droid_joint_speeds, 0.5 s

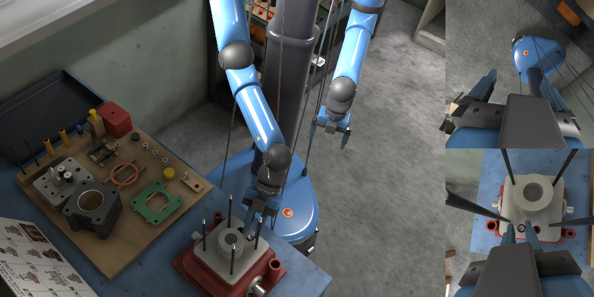R joints -41 26 54 -29 -59 59, 581 94 921, 56 -7 -83, -12 -99 0, 24. L joints 1 -44 123 0 -79 -1, 161 217 900, 0 0 -100, 0 -100 0, 94. Torso joints 845. Base. Camera 1190 214 2040, -59 -21 -78, -35 94 2

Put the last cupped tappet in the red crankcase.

[-0.02, -0.63, 0.89, 0.05, -0.24, -0.12, 0.66, 0.01, 0.00, 0.00, 0.00, 0.00, -0.01, 0.00, 0.000, 0.000, 0.000, 0.000]
